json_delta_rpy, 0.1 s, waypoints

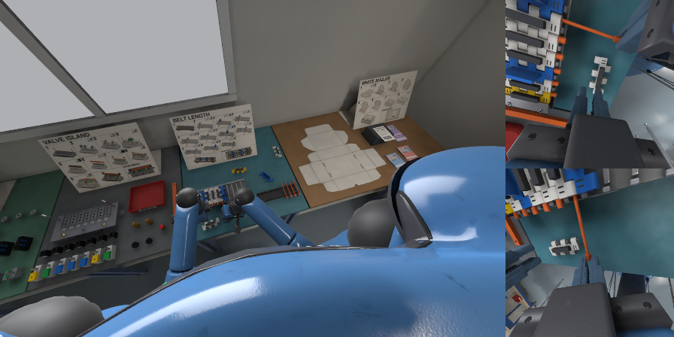R 337 40 50, 0 42 -91, 0 -91 -42, 6. L 367 134 78, 0 0 -100, -99 -11 0, 13. Base. Camera 97 -19 848, 51 -14 -85, -27 -96 0

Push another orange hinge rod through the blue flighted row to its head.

{"right": {"position": {"x": 3.5, "y": 0.2, "z": 0.4}, "rotation": {"roll": -0.3, "pitch": 0.2, "yaw": 0.1}, "grip": 0.00}, "left": {"position": {"x": -2.5, "y": -1.4, "z": -1.6}, "rotation": {"roll": 0.0, "pitch": 0.1, "yaw": 0.5}}, "base": {"forward": 0.2, "left": 0.1, "turn_left": 0.0}}
